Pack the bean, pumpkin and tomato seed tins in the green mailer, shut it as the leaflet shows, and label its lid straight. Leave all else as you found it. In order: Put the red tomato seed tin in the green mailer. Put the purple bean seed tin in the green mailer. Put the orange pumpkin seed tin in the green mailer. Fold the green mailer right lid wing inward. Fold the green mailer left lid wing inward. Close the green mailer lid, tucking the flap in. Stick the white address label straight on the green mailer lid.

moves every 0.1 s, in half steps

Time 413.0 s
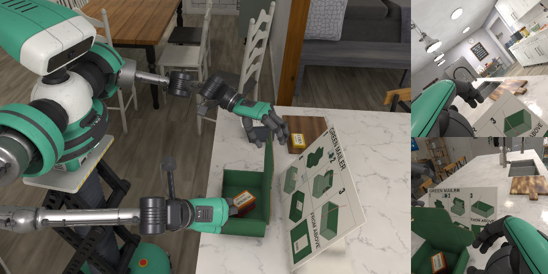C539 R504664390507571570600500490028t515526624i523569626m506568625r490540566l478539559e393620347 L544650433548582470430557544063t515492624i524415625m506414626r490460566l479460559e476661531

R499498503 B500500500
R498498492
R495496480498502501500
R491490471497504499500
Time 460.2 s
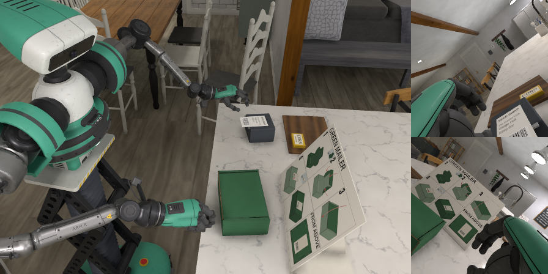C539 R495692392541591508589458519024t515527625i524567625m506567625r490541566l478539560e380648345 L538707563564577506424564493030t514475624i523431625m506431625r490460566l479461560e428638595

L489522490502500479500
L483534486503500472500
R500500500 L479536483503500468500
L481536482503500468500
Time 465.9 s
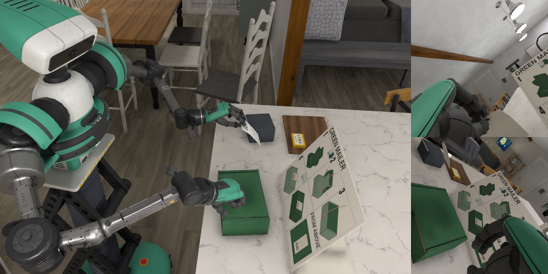C539 R516691407518598503573485567024t515527625i524567625m506567625r490541566l478539560e416655355 L532689504583556506444583495000t515460624i524449625m506448625r490458556l478458551e442678578

R555494539482464513500 L491476379e545566407
R553494539484464514500 L490478377498504501500e544554399
R553496539484464514500 L490478377e542544395
R550496537483466512500 L490478377e539534389
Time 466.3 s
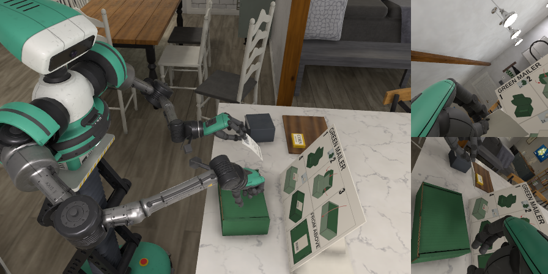C539 R527690415508600496553499585024t515527625i524567625m506567625r490541566l478539560e435652369 L530684478583556505444583495000t515460624i524449625m506448625r490458556l478458551e451689557

R545496532484470509500 L489478380e534524387
R538496526486476508500 L489478389500502500500e527512395
R531498523490480507500 L490480401e519504408
R524498518492486506500 L493484422e513500428
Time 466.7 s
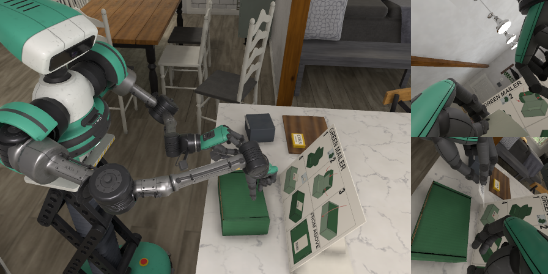C539 R535690420502599489535510593024t515527625i524567625m506567625r490541566l478539560e448647388 L528680455583556504444583496000t515460624i524449625m506448625r490458556l478458551e457693534

R517498512493490503500 L494490443499502498500e509498447
R510498507496494502500 L496494471
hold
R500498500
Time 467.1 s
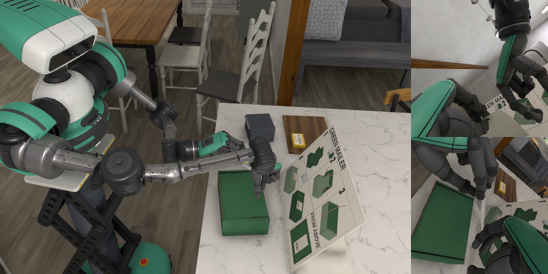C539 R537690422500599486530513594024t515527625i524567625m506567625r490541566l478539560e451644396 L527678448583556504445583496000t515460624i524449625m506448625r490458556l478458551e458692527

L500500500
R500502500
R500510500e502522504 L500510500e477534489
R501526502e503552505 L500528500e452572476
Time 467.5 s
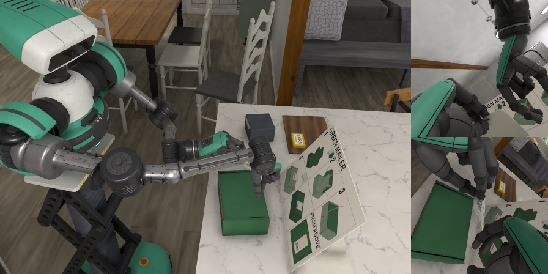C539 R537690422501599486530513594024t515527625i524567625m506567625r490541566l478539560e451645396 L527679447583556503445583496000t515460624i524449625m506448625r490458556l478458551e457694527

R498546501e503574507 L500548500e439596468
R500554500e503580507 L500554500500500500500e439594468
R501552497e504574505 L501552502t502491497m499506497r500499500e446584470
R500546500e504568505 L501546502e454574473
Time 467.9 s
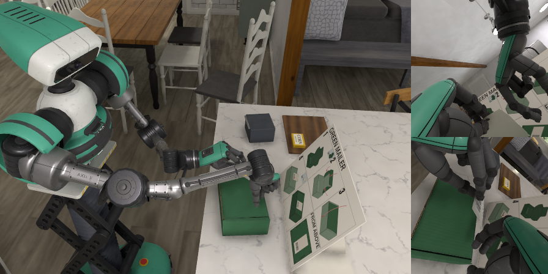C539 R537701422500599486531513594024t515527625i524567625m506567625r490541566l478539560e452661398 L527690447582556503444583496000t515460624i524449625m506449625r490458556l478458551e445713520

R499538503e504564505 L500540500e460566470
R498530501e506560504 L498530501e460562466
Re506548504 L498516501e461552463
Le472528473
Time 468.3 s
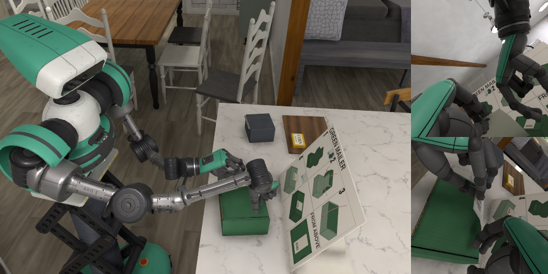C539 R537708422500599486531513594024t515527625i524567625m506567625r490541566l478539560e453674398 L527697448583556503444583496000t515460624i524449625m506449625r490457556l478458551e436726514

hold
L498496501
hold
hold
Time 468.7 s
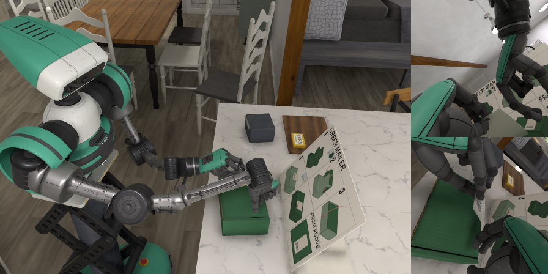C539 R537707422501599486531513594024t515527625i524567625m506567625r490541566l478539560e453674398 L527696448583556503444583496000t515460624i524449625m506449625r490457556l478458551e435727512

L497510499e503500507
L494524496502498499500e511498519
L491534495504498500500e518496525
L489534496e521494526
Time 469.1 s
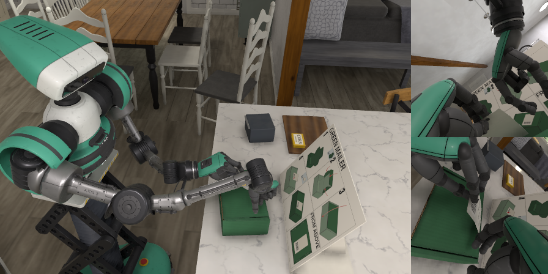C539 R537707422501599486531513594024t515527625i524567625m506567625r490541566l478539560e453674398 L526700447583556505444583497000t515460624i524449625m506449625r490457556l478458551e437726515

R499502516 L483536497e517496527
R500506538 L472542497e513498529
R501510559 L468546497e503502525
R500512568 L470548501e490506516
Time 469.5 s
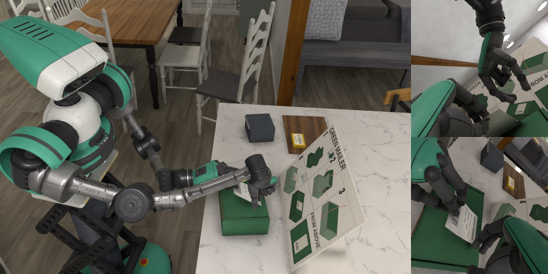C539 R538709428500599486531513594024t515527625i524567625m506567625r490541566l478539560e454675401 L521708446583556505444583497000t515460624i524449625m506449625r490457556l478458551e439726521

R500516566 L478548501e483506510
R501526555 L487544500e487506506
R501536535 L495532498
R500542515
